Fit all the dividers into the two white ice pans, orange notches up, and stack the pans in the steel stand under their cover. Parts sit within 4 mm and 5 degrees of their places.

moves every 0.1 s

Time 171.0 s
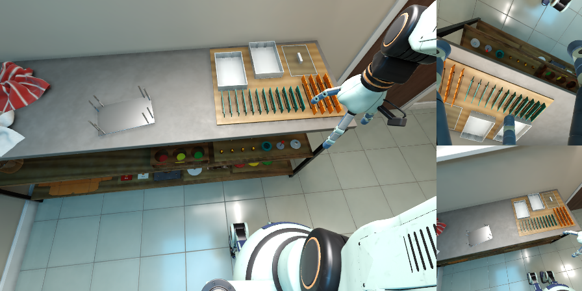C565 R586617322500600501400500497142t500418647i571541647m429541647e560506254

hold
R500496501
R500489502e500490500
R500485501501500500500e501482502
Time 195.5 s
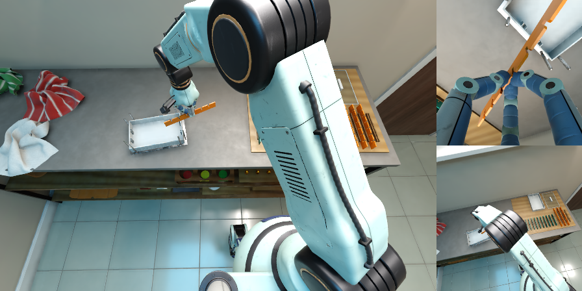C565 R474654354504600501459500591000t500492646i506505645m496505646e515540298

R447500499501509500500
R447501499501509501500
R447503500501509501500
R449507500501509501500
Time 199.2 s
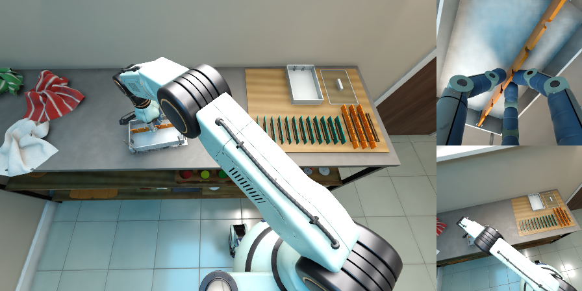C565 R439677353500600499481501598011t500485647i511508646m490508646e494573302

R500492500t500496500i505501501
R500483500
R504470500500499500500
R510462500500498500500
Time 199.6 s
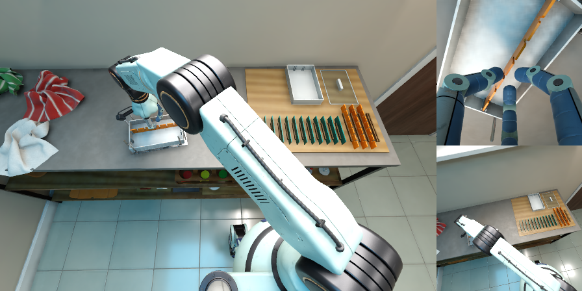C565 R440667353500600499480501598018t500483647i514508646m486509646e495567301

R525465500500496500500
R541476500499493500500
R549487501499491500500
R552495501500490500500
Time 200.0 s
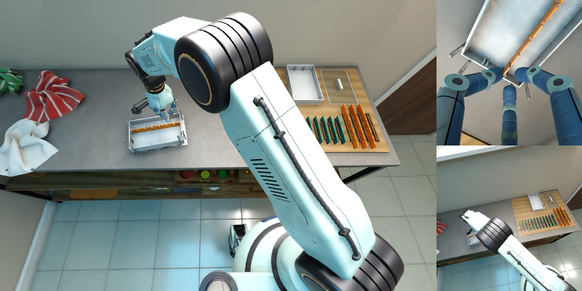C565 R458658354499600499469500595018t500483647i514508646m485509646e506551300

R553499500500490499500
R553499500499491499500
R554500501499491499500
R553500501500490500500
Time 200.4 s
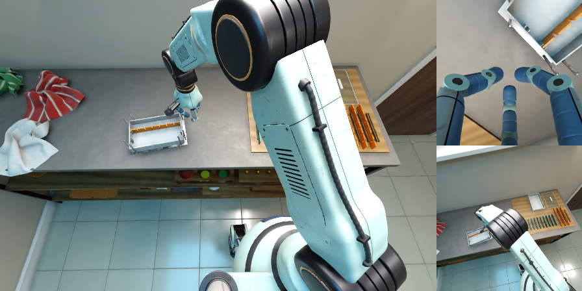C565 R482658354500600499455501589018t500483647i514508646m485509646e518541300

R553500500500490500500
R553500500500491499500
R553500501500491499500
R553500501500490500500
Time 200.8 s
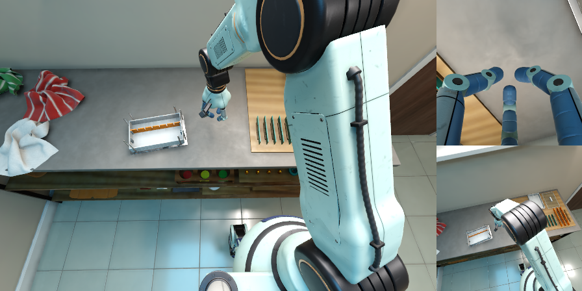C565 R506658355499600500443500582018t500483647i514508646m485509646e530534300

R553500500500490500500
R553500500500491499500
R552500501500491499500
R553500501500490499500
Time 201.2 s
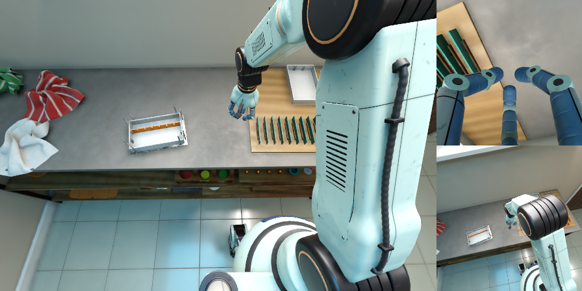C565 R529658355499600500431500572018t500483647i514508646m485509646e542530300

R553500500500490500500
R553500500500491500500
R553500501500491499500
R553500500500490499500
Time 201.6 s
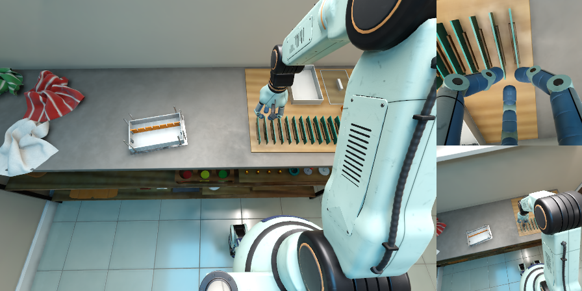C565 R553658355499600500421500561018t500483647i514508646m485509646e553529300

R553500500500490499500
R553500501500490499500
R553501501500491500500
R553501500500491500500
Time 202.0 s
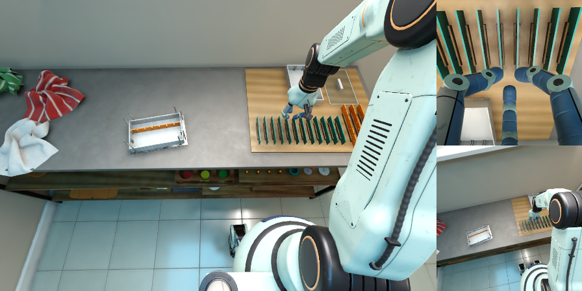C565 R574658356499600500414499551018t500483647i514508646m485509646e565529301

R553500501500490499500
R553500501500490499500
R553500501500491499500
R553500500500491499500
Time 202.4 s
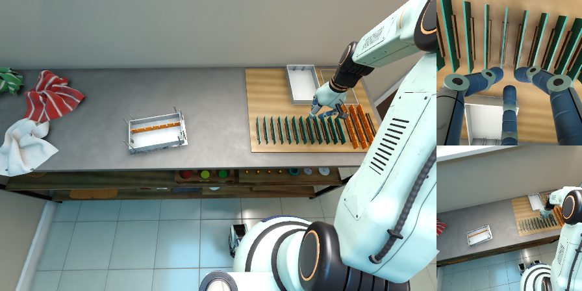C565 R601658356500600500407500536018t500483647i514508646m485509646e577532301

R552500500500490499500
R552501501500490500500
R553500501500491500500
R553500501501491499500
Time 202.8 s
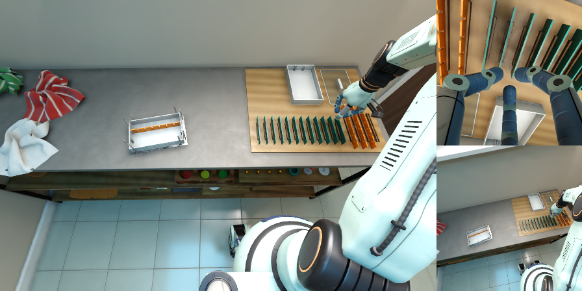C565 R624658356499600500402499521018t500483647i514508646m485509646e588537302

R553501500501490499500
R553501500500490499500
R553503501500491499500
R551508501500491500500
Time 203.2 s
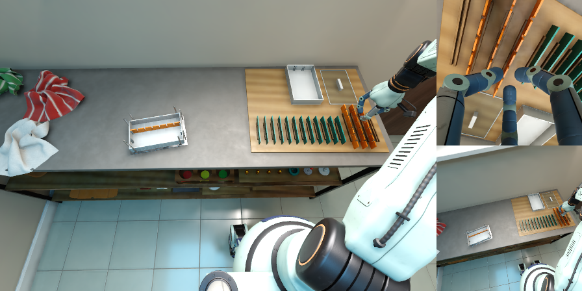C565 R648659357500600500400500506018t500483647i514508646m485509646e601546302

R544519500500492500500
R533528500501494499500
R518526501501497499500
R506520500
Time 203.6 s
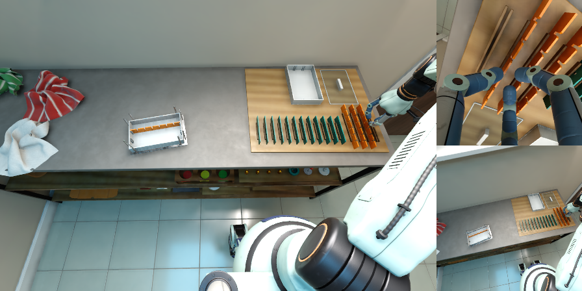C565 R660670357499600500400499499018t500483647i514508646m485509646e610559304

R500510500
R499503500
hold
hold
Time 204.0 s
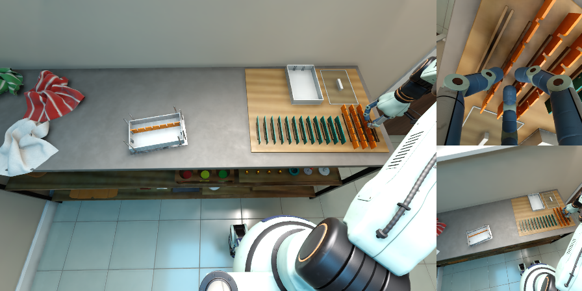C565 R660671357500600500400500499018t500483647i514508646m485509646e611560305

R500506500
R501512500500499499500
R501514500
R500512500t500505500i496497500m503497500
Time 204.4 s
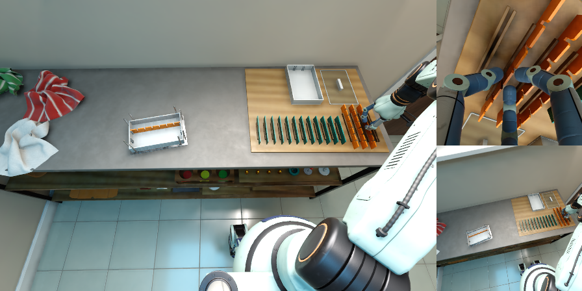C565 R660676357501600500400501498018t500483647i514508646m485509646e611562305

R500507500501500500500
R500503500t500506500i496497500m504497500
Rt500505500i495498500m504498500
Rt500506500i495498500m504498500
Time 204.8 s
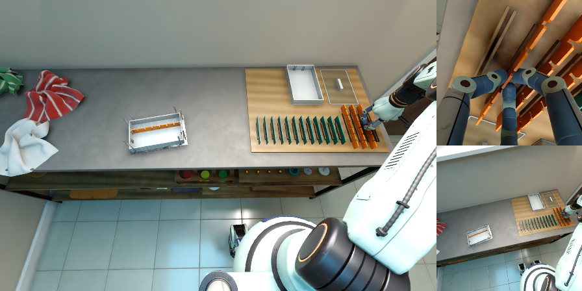C565 R660677357501600501400501498007t500489647i509506647m490506647e612563306

Rt500500499i495497500m501500500
Rt500501499i496497499m501499500
R500501500t500513493i486490490m514491491
R500499500t500524486i475484478m526484480
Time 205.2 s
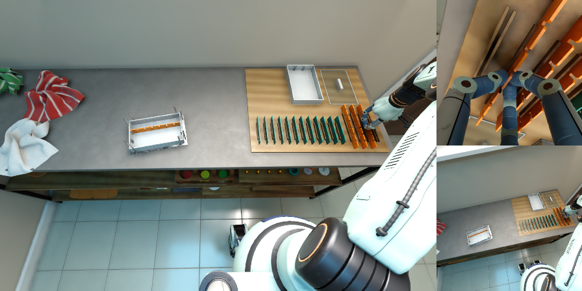C565 R660678357501600501400501498000t500491647i505505646m493505646e612563306

R500492500t500530479i468480467m532481470
R500483500i469480469
R497469500t500528480
R491458500500502500500
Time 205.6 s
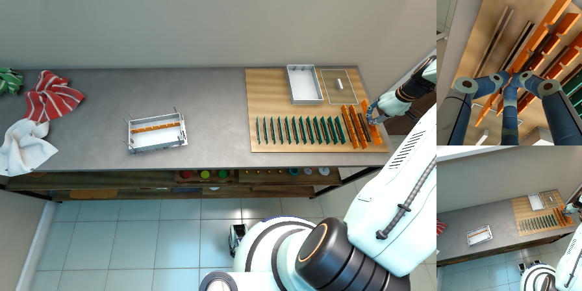C565 R659670357501600501400501498000t500492646i504505646m494505645e610558304

R476459499499505500500
R462468498499507500500
R453479497500508500500
R449490497500509500500
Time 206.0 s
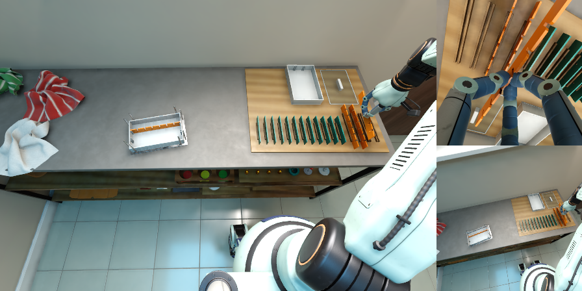C565 R642655356502600501400501510000t500492646i504505646m494505645e599542300

R447496497499510501500
R447498497499510501500
R446500497500510500500
R445500497500510500500
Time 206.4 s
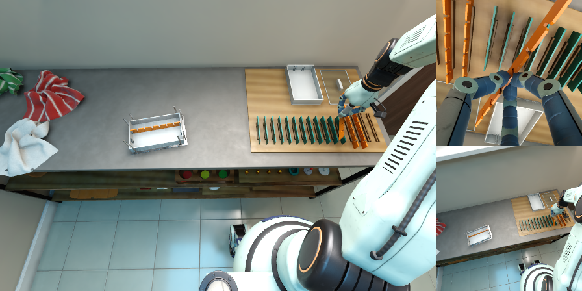C565 R621655354502600501403502523000t500492646i504505646m494505645e587533299

R446500497500509501500
R447500497499509501500
R447500497499510500500
R446500497500510500500
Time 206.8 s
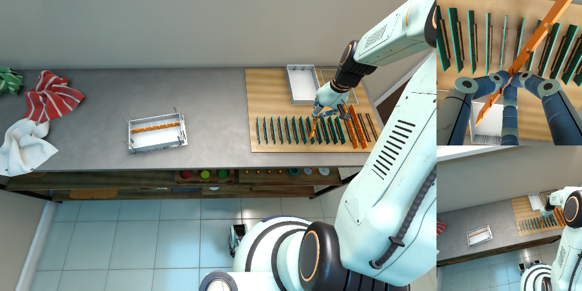C565 R594655353502600500408502539000t500492646i504505646m494505645e575528298

R447499497500510500500
R447499497500510500500
R447500497500510501500
R447500497500510501500
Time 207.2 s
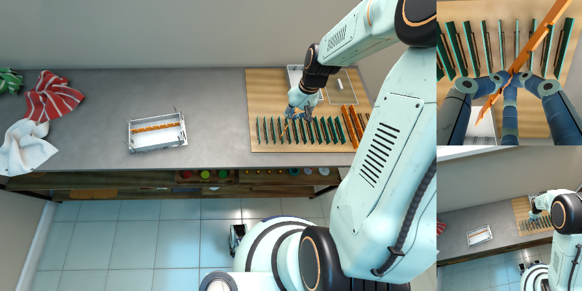C565 R570654351503600500415502553000t500492646i504505646m494505645e563525296

R447500497500509500500
R446500496500509500500
R446500497500510501500
R446500497500510501500
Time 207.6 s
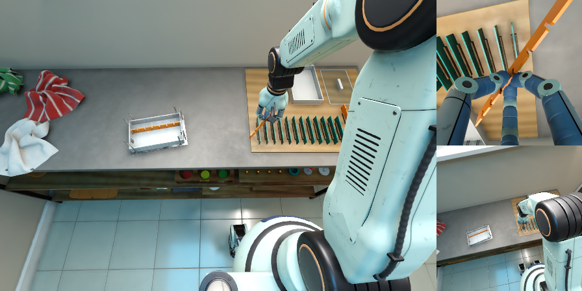C565 R546655349503600500424502565000t500492646i504505646m494505645e552524295

R447500498500510500500
R447500498501510500500
R446500497501510501500
R447500497500510501500
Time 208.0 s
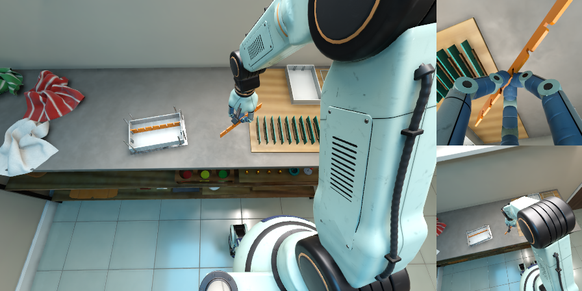C565 R522654348503600501435502576000t500492646i504505646m494505645e541526295

R447500497500510500500
R447500497500510500500
R447500497500510501500
R447500497500510501500
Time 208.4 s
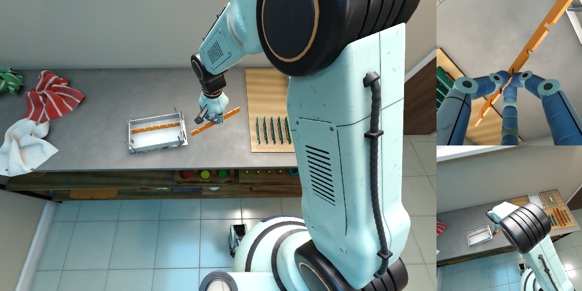C565 R501655347504600500446502584000t500492646i504505646m494505645e529529295

R446500497501509500500
R446500497501509500500
R446500497500510501500
R446500497500510501500
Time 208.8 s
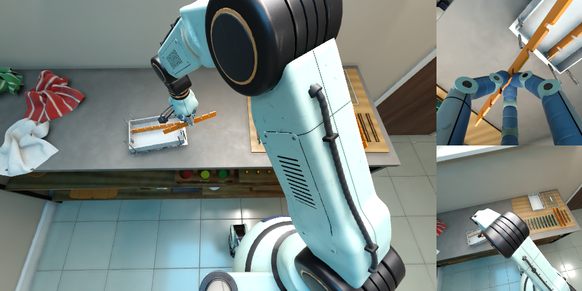C565 R475654345504600500461502592000t500492646i504505646m494505645e517535294

R447500497501510500500
R446500497501510500500
R446502497501509500500
R449507497501509501500
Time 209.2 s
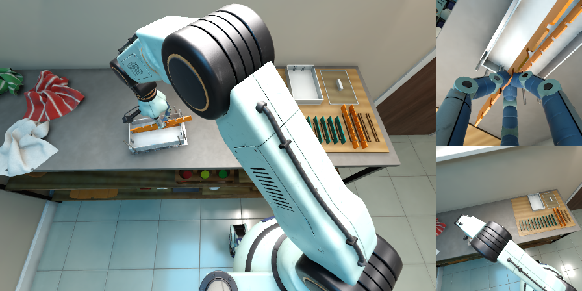C565 R451655343505600500475501597000t500492646i504505646m494505645e504545294

R461518498500507501500
R475527499500505501500
R487527500
R497520500
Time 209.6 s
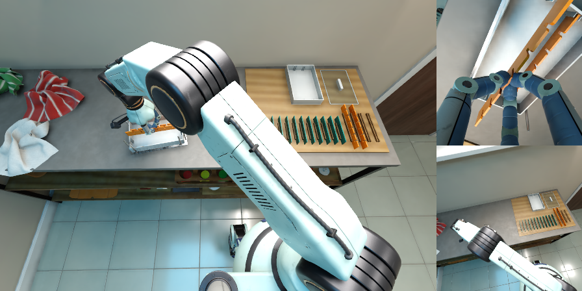C565 R441665343504600500481501598000t500492646i504505646m494505645e496557295

R501511500
hold
hold
hold
R500501500500499500500
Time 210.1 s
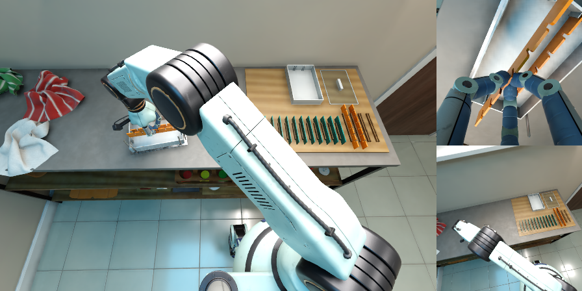C565 R441667343504600500481501598000t500492646i504505646m494505645e495559295

R500501500500497500500
R499501500500497500500
R499501500500497500500
R500503500
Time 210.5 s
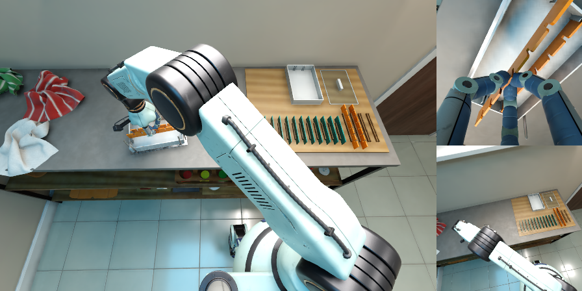C565 R441668343504600500477501597000t500492646i504505646m494505645e495559295

R500504500
R500505500
R500506500
R499506500
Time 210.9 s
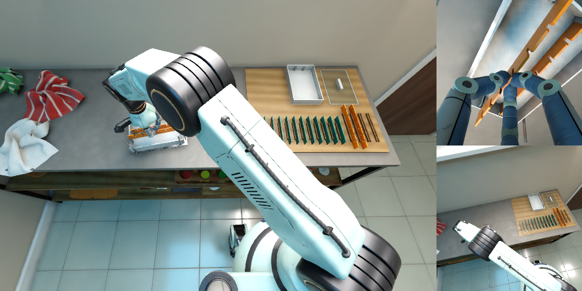C565 R441669343504600500476501597000t500492646i504505646m494505645e494560296

R498505500
R499506500500500501500
R501508501500500502500
R501509501499500503500
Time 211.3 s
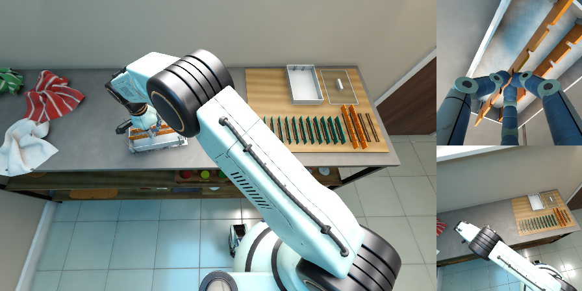C565 R440673343503600500476501597000t500492646i504505646m494505645e494562297

R501509500499500503500
R501508500
R501507500
R500506500
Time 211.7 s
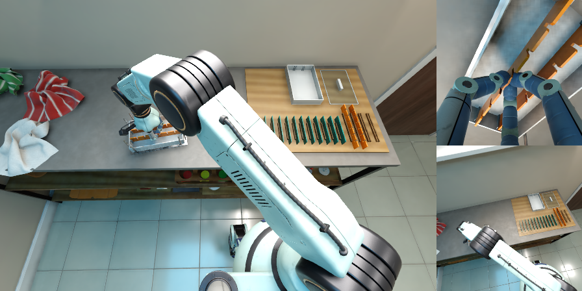C565 R441676343500600499476501597000t500492646i504505646m494505645e494563298

R500506500
hold
hold
Rt500521486i476484478m524485480
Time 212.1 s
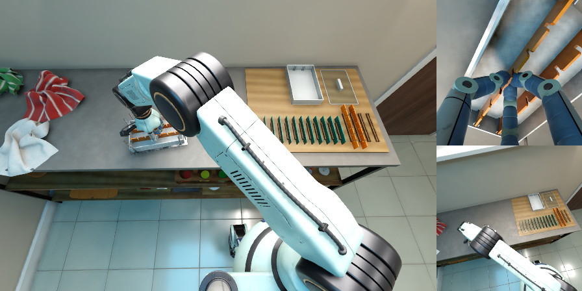C565 R441678343500600499476501597000t500492646i504505646m494505645e494564298

R500500500t500508496i491494494m509494494
Rt500499500i501500500m499500500
Rt500497500i502501500m497501500
Rt500496500i504502500m496502500
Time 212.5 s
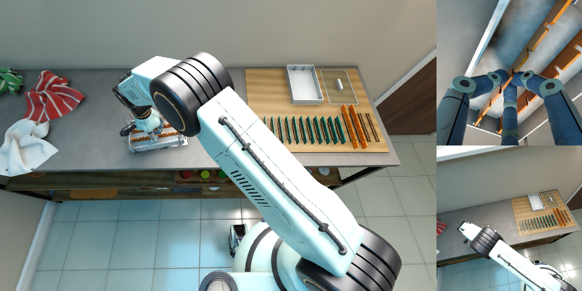C565 R441678343500600499476501597004t500489646i506507646m492506645e494564298

R500499500t500493500i508503500m495502501
R500492500i509503500m495502501
R500482500i506501500m496501501
R504469500500499500500t500499500
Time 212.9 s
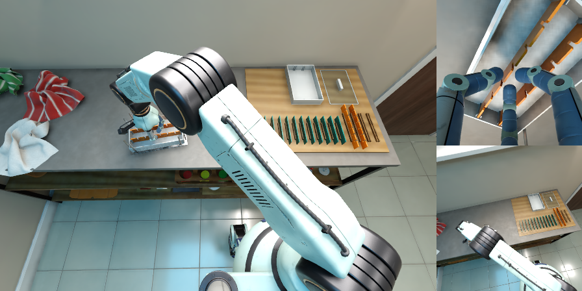C565 R441672343500600499476501597017t500483646i514509646m486508646e495561297

R511460500500498500500
R527465501500495500500
R542477502500491500500
R551488502499489500500
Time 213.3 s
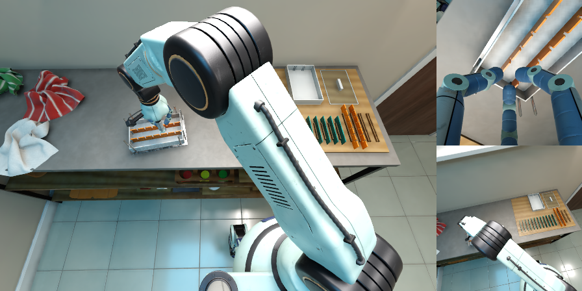C565 R455659344499600500466500594018t500483646i515509646m486508646e504547295

R553495502499489500500
R554499502500489499500
R554500502500489499500
R555500502500489499500
